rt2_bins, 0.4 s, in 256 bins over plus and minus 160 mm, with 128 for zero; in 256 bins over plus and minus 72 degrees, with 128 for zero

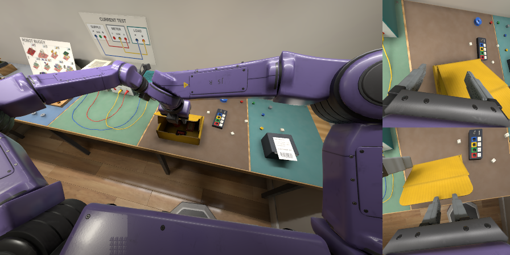R 446 92 1072, 34 -3 -94, -10 -99 -1, 30. L 595 213 1031, 37 -39 -84, -41 -88 22, 94. Base. Camera 122 9 1462, 59 7 -80, 12 -99 0

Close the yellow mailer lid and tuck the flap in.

0 118 128 114 127 120 128 172 135 55 109 121 145 107 0 128 128 128
